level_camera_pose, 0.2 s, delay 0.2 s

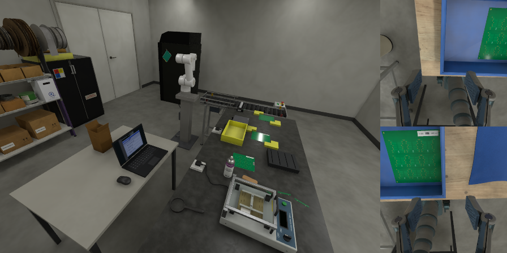R -1409 620 -200, 0 100 0, -92 0 40, 70. L -1147 625 -328, 0 100 1, -91 0 42, 70. Base. Camera 1706, 3 52 86, 100 -5 0
R148655200500600500408500540070 L213656168500600501409500542070 B500500500

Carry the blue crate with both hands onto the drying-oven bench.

done
